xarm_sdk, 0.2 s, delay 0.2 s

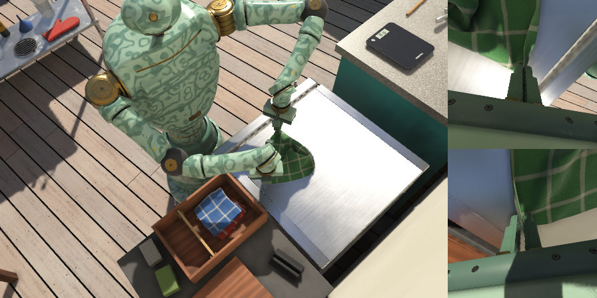R 528 35 14, -7 6 -100, 61 79 1, 8. L 405 208 37, 3 -8 -100, -92 -38 0, 2. Base. Camera 901 -306 1177, -43 23 -87, 62 77 -10
right.set_servo_cartesian([527.6, 35.5, 14.2, 179.6, -5.1, 142.6])
right.set_gripper_position(64)
left.set_servo_cartesian([405.2, 207.7, 36.9, 179.8, -5.1, -67.5])
left.set_gripper_position(19)
base.move(0.0, 0.0, 0.0)

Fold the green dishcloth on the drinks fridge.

right.set_servo_cartesian([528.1, 35.5, 13.7, 179.7, -5.1, 142.6])
right.set_gripper_position(61)
left.set_servo_cartesian([405.6, 207.7, 36.7, 179.7, -5.1, -67.6])
left.set_gripper_position(17)
